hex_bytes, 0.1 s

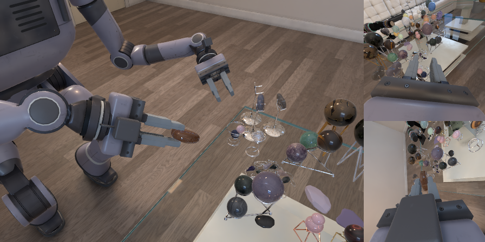R -25 313 326, 86 46 22, -28 78 -55, 20. L 111 425 609, 30 35 -89, -91 38 -15, 31. Camera 596, -2 66 76, 100 3 0

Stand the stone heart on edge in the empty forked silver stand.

800800800800800800FF874E7A87A6877836743AA4
